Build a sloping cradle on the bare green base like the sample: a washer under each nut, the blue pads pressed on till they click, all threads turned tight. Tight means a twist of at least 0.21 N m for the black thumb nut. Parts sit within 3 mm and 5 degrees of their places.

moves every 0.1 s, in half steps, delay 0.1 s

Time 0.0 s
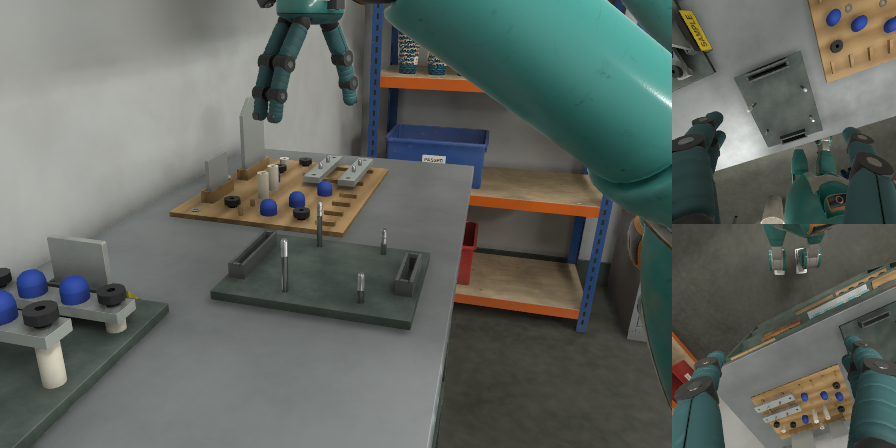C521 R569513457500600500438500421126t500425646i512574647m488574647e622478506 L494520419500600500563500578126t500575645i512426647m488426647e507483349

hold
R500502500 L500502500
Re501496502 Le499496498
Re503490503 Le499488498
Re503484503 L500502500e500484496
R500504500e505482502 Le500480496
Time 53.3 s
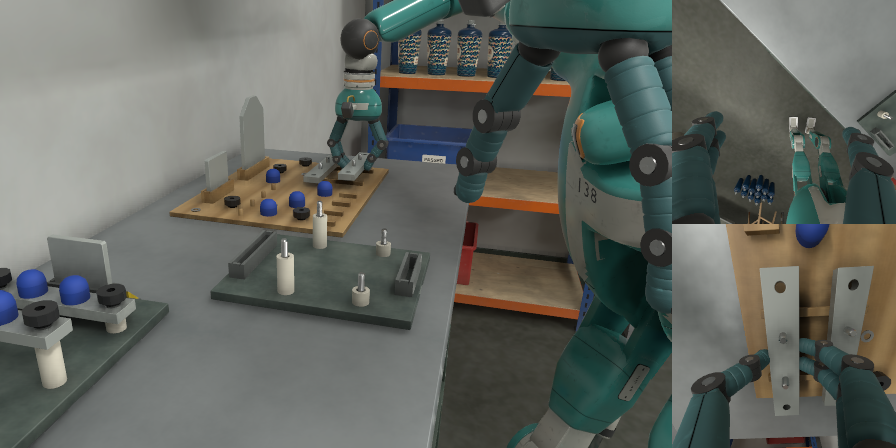C521 R510566521500600500403500526026t500478644i512522646m488521646e572483555 L531520323500600500458500591126t500575645i512426647m488426647e603459306

R501458430e470498495
R501466403e447490488
R502480387e422488478
R501492381t500518493i500485495m500485495
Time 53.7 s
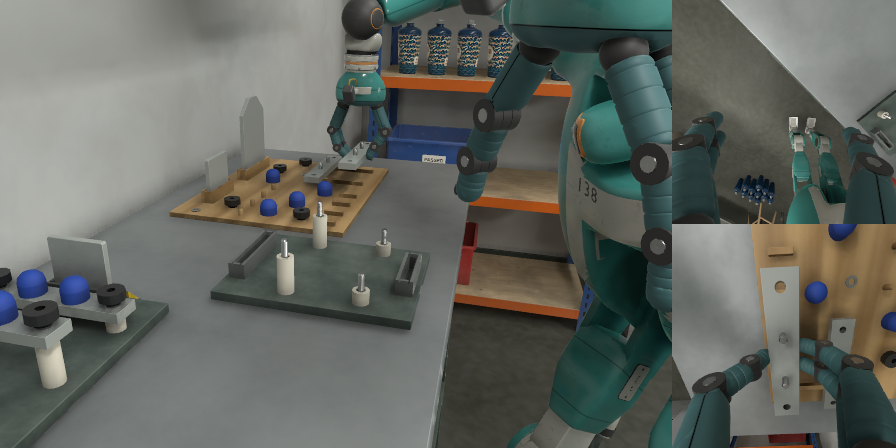C521 R511557504500600500403500526026t500478645i512522646m488522646e566482554 L531520323500600500458500591126t500575645i512426647m488426647e603459307

R501498381t500517493i500486495
R502500378t500516494i500487496m500486496
R502498378
R502498378m500487496
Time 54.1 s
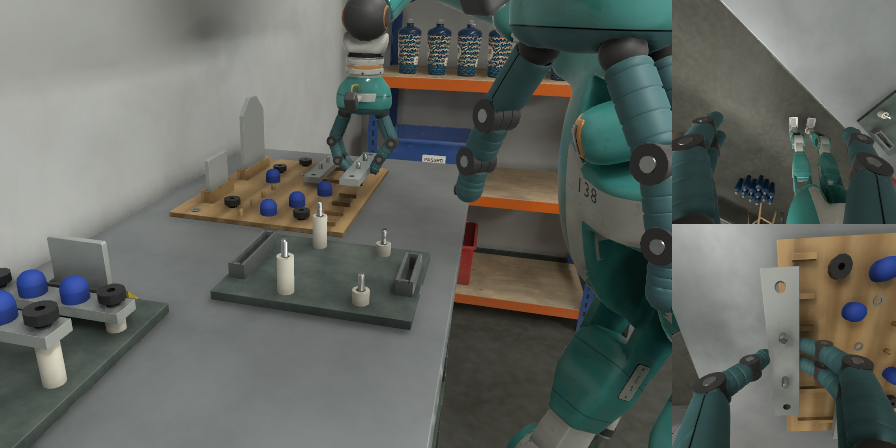C521 R511557477500600501403500526027t500478645i512522646m488522646e544478544 L531520323500600500458500591126t500575645i512426647m488426647e603459306

R502500378t500515495e402480406
R501500377e410474391
R501498377
R502500378i500488496
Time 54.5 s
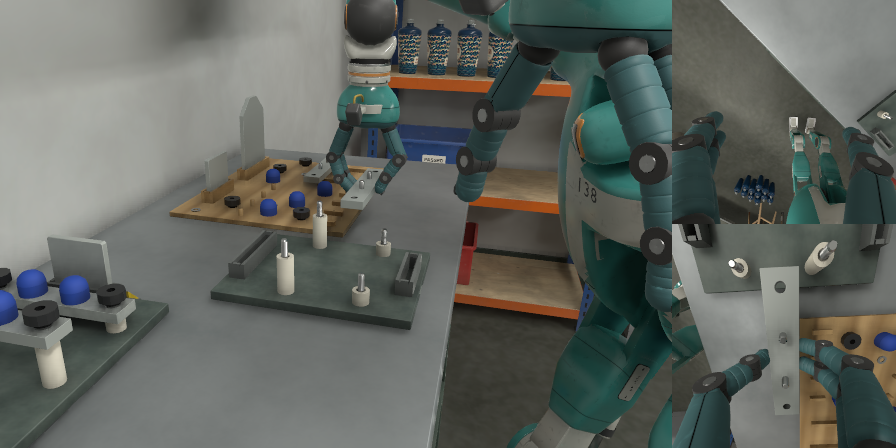C521 R512557450500600501403500526027t500478645i512522646m488522647e522474523 L531520323500600500458500591126t500575645i512426647m488426647e603459307

R501500381
R501500386
R501500399498498501500e473498397
R504502413t500514495m500488496
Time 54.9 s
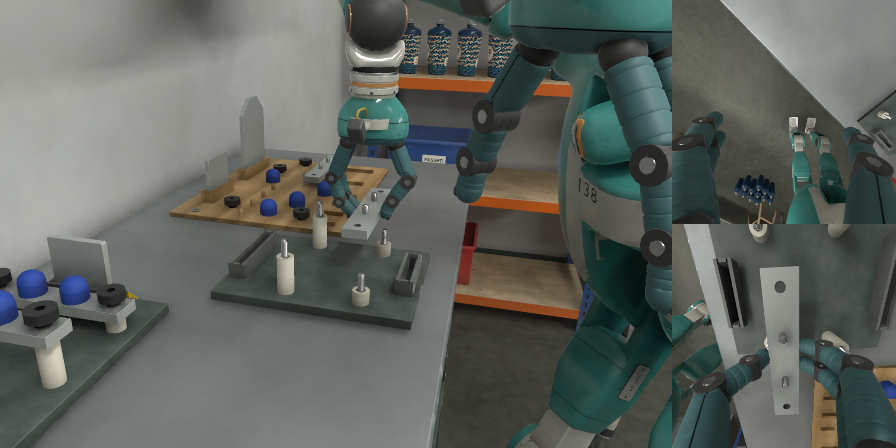C521 R512557424501600500403500526027t500478645i512522646m488522647e509473497 L531520323500600500458500591126t500575645i512426647m488426647e603459307

R502504432
R501506453
R499506471
hold
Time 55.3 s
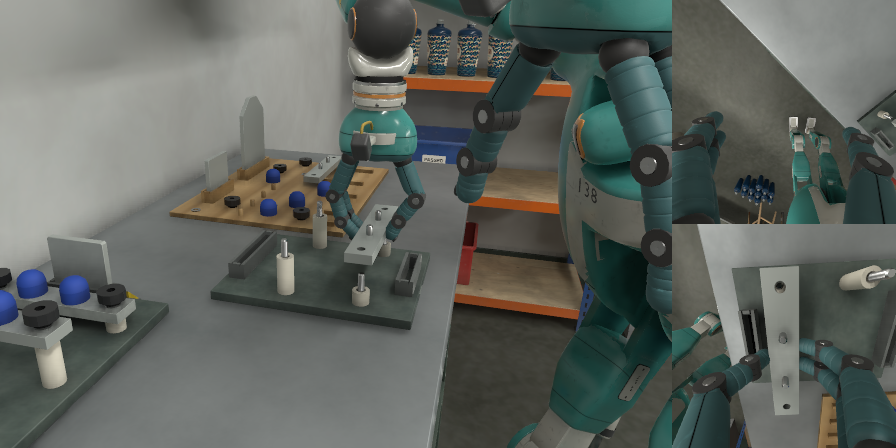C521 R513558410500600500403500525027t500478645i512522646m488522646e506474481 L531520323500600500458500591126t500575645i512426647m488426647e603459307

R501500497
hold
hold
R500502500
R501506502499500498500
